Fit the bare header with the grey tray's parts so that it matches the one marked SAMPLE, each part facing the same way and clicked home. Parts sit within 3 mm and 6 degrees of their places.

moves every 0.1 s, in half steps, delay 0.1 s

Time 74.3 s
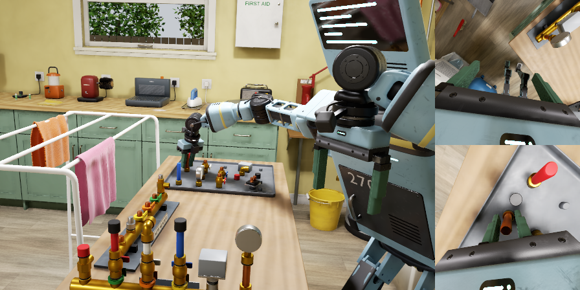C514 R467630664483597518576501565031e545556627 L553559403500600500451500587110e615538372

R500500500500500500476
hold
hold
hold
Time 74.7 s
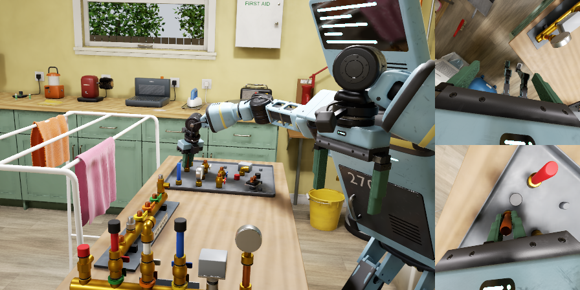C514 R467630664483597518576501565016e545556627 L553559403500600500451500587110e615538372

R500498500
R500488500
R500476500
R500462500
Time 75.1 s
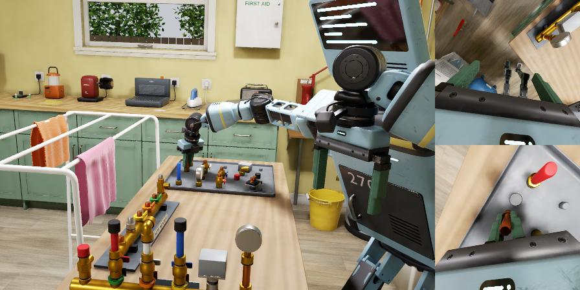C514 R467628664483597518576501565015e546555627 L553559403500600500451500587110e615538372

R500454500
R500460500
R500472497
R500486500
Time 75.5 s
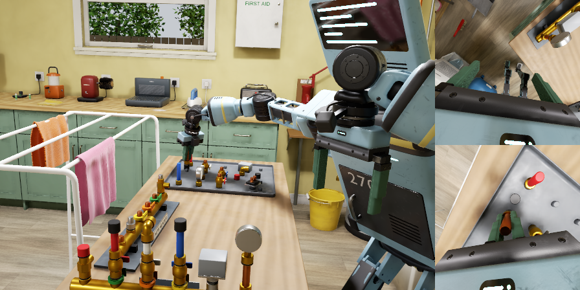C514 R467620664483597518576501565015e548553628 L553559403500600500451500587110e615538372

R500494500
hold
hold
R498480493500498500500e507504504
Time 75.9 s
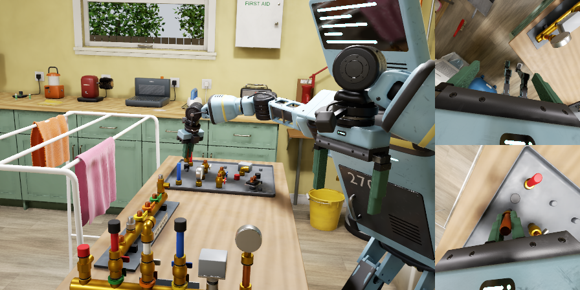C514 R467618664483597518576501565015e548553628 L553559403500600500451500587110e615538372

R497460482
R494450458500494500500
R490448435501488498500
R486452416500486500500
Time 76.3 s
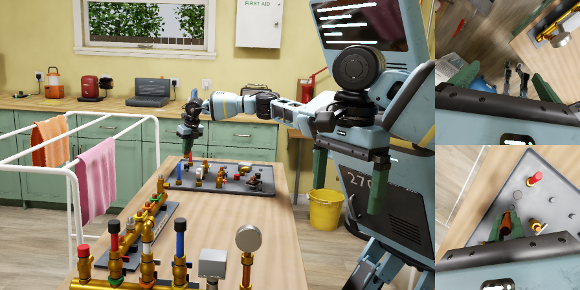C514 R466610657482597518573501568015e551551630 L553559403500600500451500587110e615538372

R486458407500486500500
R484466403500484500500
R484472400498484499500
R482476399498484499500
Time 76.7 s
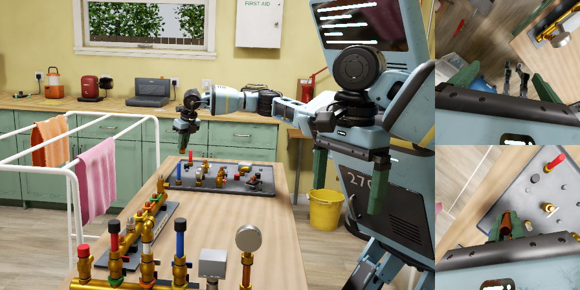C514 R462601637480597516564501576015e550551629 L553559403500600500451500587110e615538372

R482480399499484502500
R484482398499484502500
R485482399498484499500
R485486399498484499500
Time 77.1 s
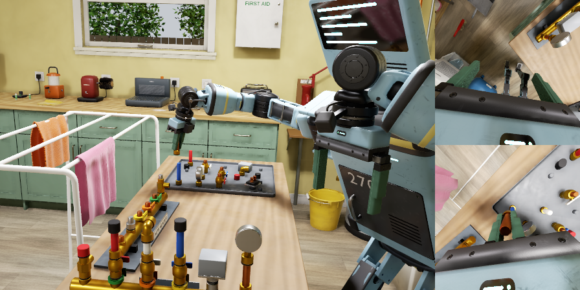C514 R459596614478597513555501584015e544554626 L553559403500600500451500587110e615538372

R484488398500484500500
R484488398500484500500
R485490396500484500500
R485492396500482500500
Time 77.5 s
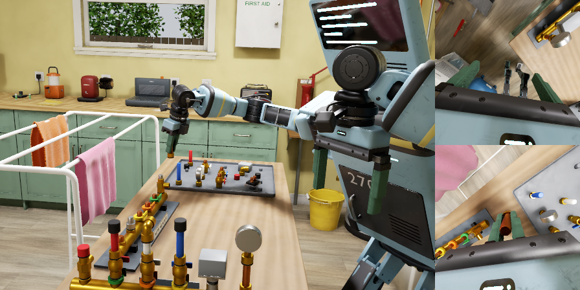C514 R456594592477597510544501590015e534559619 L553559403500600500451500587110e615538372

R484494398500482500500e450516454
R484494398500484500500
R484494398500484500500
R485498396500484500500
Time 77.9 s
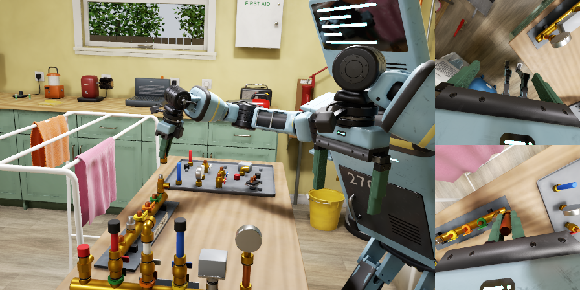C514 R452592569476597508532500595015e523563607 L553559403500600500451500587110e615538372

R485498396499484502500
R485500396499484502500
R484500398500482500500
R484502398500482500500
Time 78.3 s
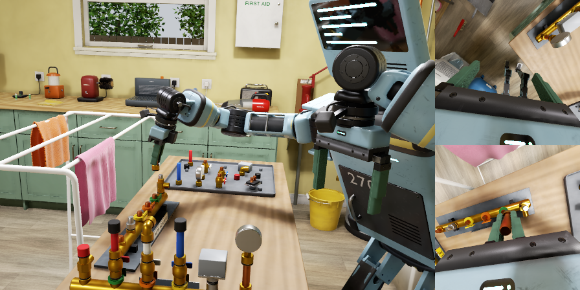C514 R449592546475597504520501598015e513566592 L553559403500600500451500587110e615538372

R486504397500484500500
R486506397500484500500
R486506397499484502500
R485510399499484502500
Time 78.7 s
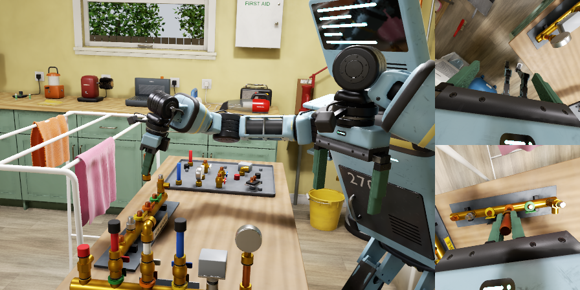C514 R446593523476597501507501600015e507567574 L553559403500600500451500587110e615538372

R484512398500484500500
R485516399502484501500
R485518399500482503500
R485524402499484502500
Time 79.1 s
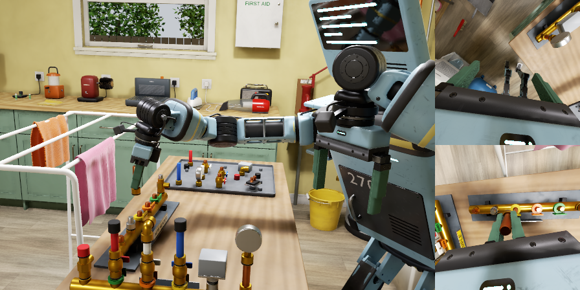C514 R442596500476597498494500600015e504566554 L553559403500600500451500587110e615538372

R485530405499486502500
R489540416499486502500
R490546433499488502500
R492544458500492500500
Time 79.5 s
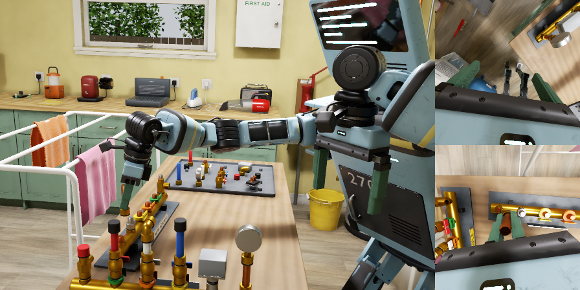C514 R440604480476597495483501599015e506565536 L553559403500600500451500587110e615538372

R496538478
R498524493
hold
hold
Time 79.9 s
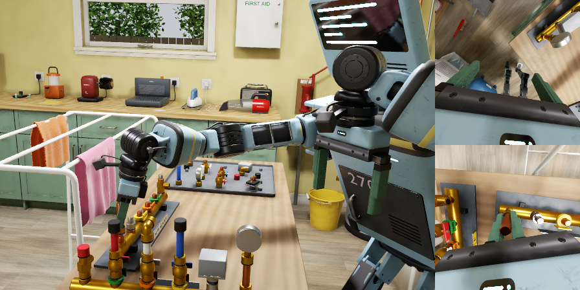C514 R439611476476597495481501598015e508567532 L553559403500600500451500587110e615538372

hold
R502504501499500502500
R502508501
R500512503
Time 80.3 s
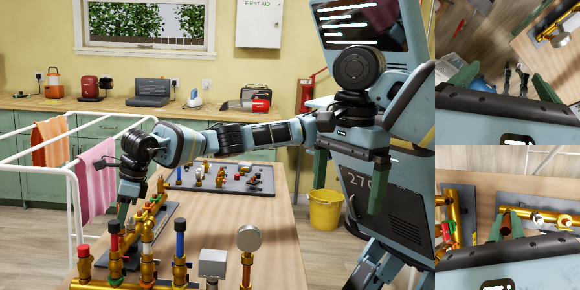C514 R439612476475597494481501598015e507568533 L553559403500600500451500587110e615538372

R500514500
R500518500
R500520500
R500520500
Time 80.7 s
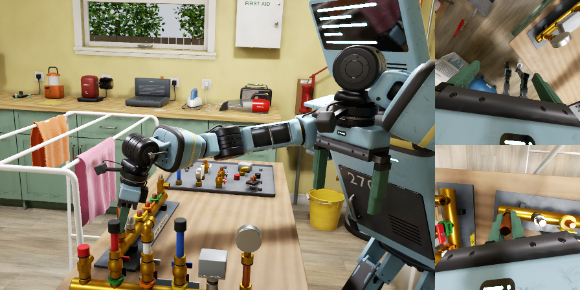C514 R439615476475597494481501598015e508570533 L553559403500600500451500587110e615538372

R500520500
R500524500502500501500
R500528500
hold
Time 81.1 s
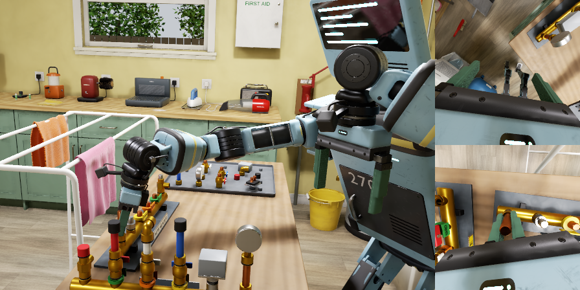C514 R439616476474596494481501598015e508570533 L554559403500600500451500587110e615538372

hold
R500516503
R500506503
R500502500
R502498501500500500500
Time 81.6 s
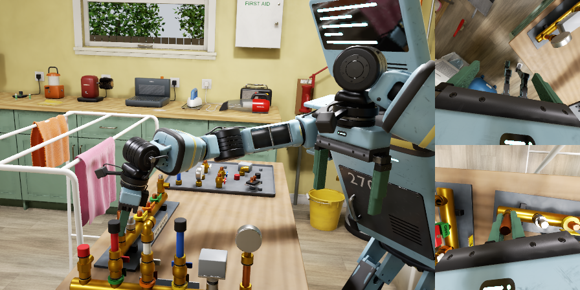C514 R439616476475597494481501598015e507570534 L553559403500600500451500587110e615539372

hold
hold
hold
R502496501
R502494501
hold
hold
R502498501
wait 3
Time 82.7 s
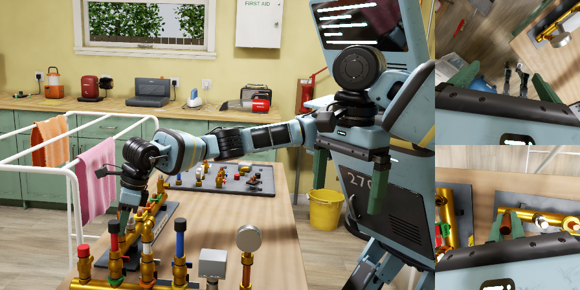C514 R439616476475597494481501598015e508570534 L553559403500600500451500587110e615538372

R502498501500500500511
hold
hold
hold
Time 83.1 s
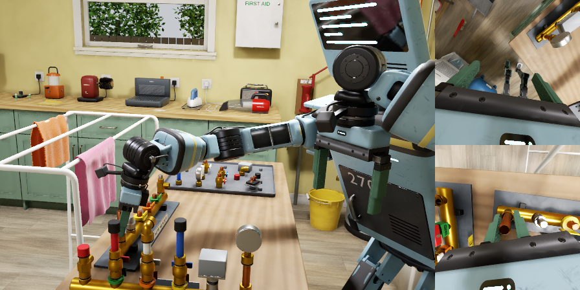C514 R439616476475597494481501598026e507570534 L553559403500600500451500587110e615538372

R498492499
R500470500
R500442500
R500422500
R503418505
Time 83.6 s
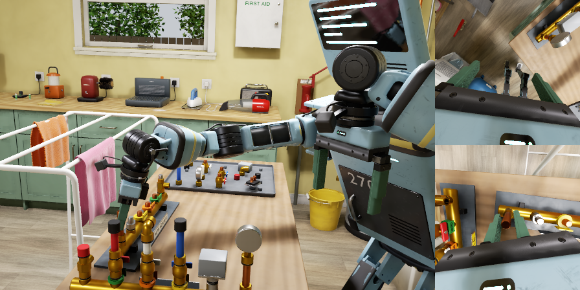C514 R439607476474596494481501598026e507564533 L553559403500600500451500587110e615538372

R511432521501502498500
R518452543500504497519
R530468569501504496500
R541478589502506494500
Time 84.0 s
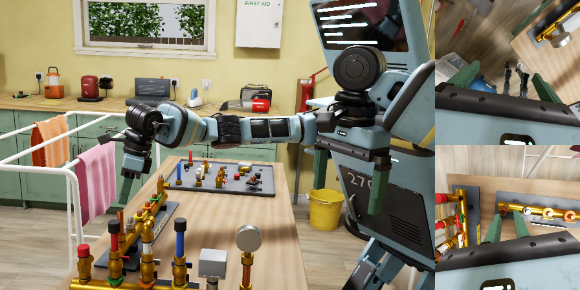C514 R442593483475597494482501598039e505562544 L553559403500600500451500587110e615539372

R546486596501506493500
R546494596501506493500
R545498598501506493500e511506606
R545502598501506493500e518498607
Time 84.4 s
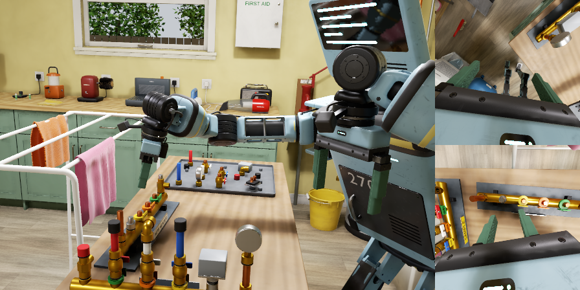C514 R452590504479598496487501599045e505564568 L553559403500600500451500587110e615539372

R546504599501506493500
R547506598501506493500
R546508596501506493500
R545510598501506493500
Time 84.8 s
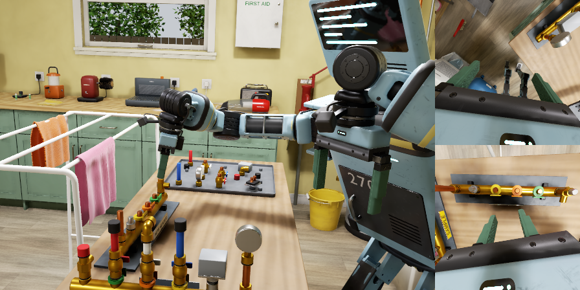C514 R462591525482598498491501600045e512565589 L553559403500600500451500587110e615539372

R545512598501506493500
R546512596499506492500
R546512596499506492500
R546512596500506494500
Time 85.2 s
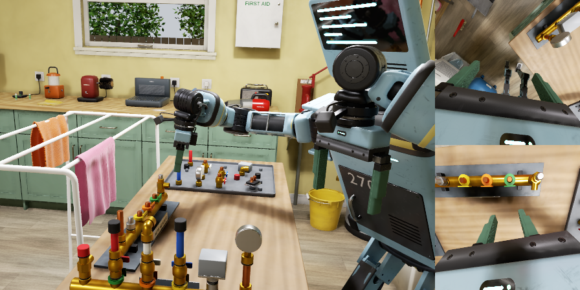C514 R472593547487599499496501600045e524563609 L553559403500600500451500587110e615539372

R546516596500506494500
R546516596501506493500
R544516595501506493500
R543518594500506494500
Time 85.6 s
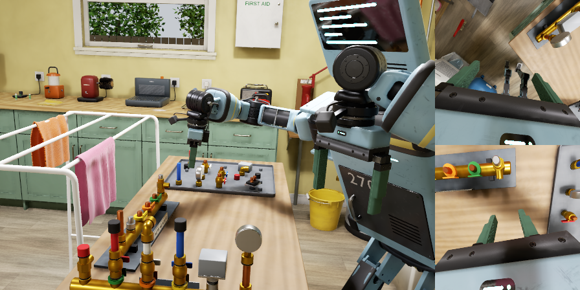C514 R482597568491600499500501600045e542555625 L553559403500600500451500587110e615539372

R544520595500506494500
R546522593500506494500
R544526592500506494500
R544528592500506494500e575468521
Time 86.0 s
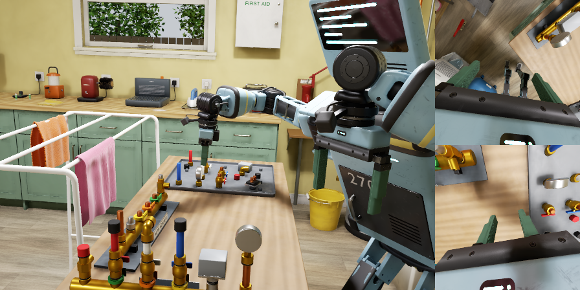C514 R491601589495600499505501600045e561545633 L553559403500600500451500587110e615539372

R544532592500506494500e569476515
R541536587501506496500e560480510
R536542577501504496500
R528542562500504497500
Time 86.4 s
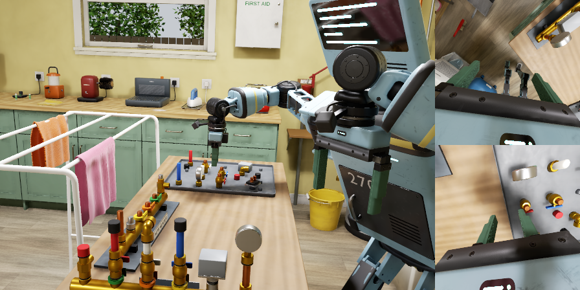C514 R501609608498600500509500600045e574540635 L553559403500600500451500587110e615539372

R520540541500502497500
R511532521
R503516508
hold
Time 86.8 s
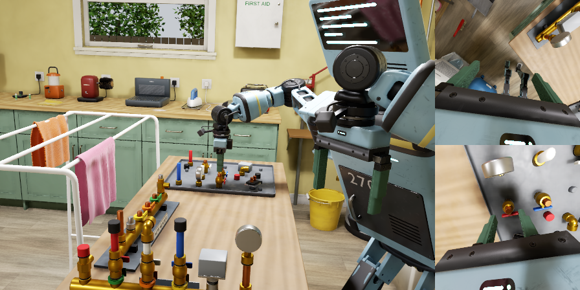C514 R504617616500600499511501599045e576539635 L553559403500600500451500587110e615539372

hold
R498516499500502500500
R496532499
R497544500
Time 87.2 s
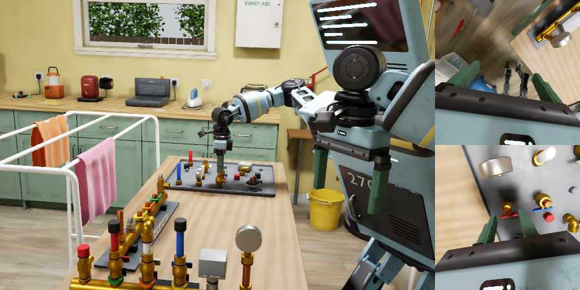C514 R504620616500600499511501599045e574540635 L553559403500600500451500587110e615539372

R500548500e484514500
R501542498e484514500
R500530500e487510499
R500518500
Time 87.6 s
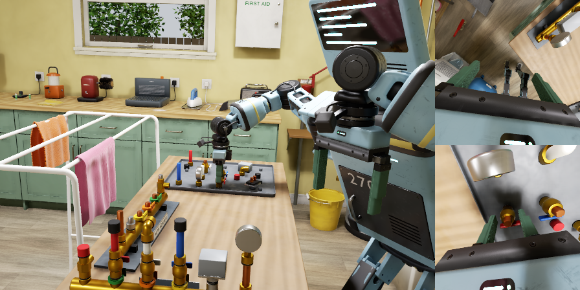C514 R504629616500600499511501599045e571542635 L553559403500600500451500587110e615538372

R500508500
hold
hold
R500500500500500500473
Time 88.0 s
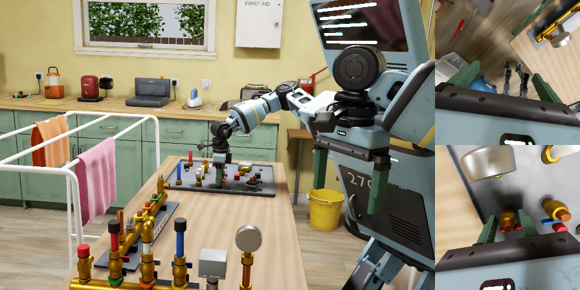C514 R504631616500600499511501599045e571543635 L553559403500600500451500587110e615538372

hold
hold
hold
R500498500
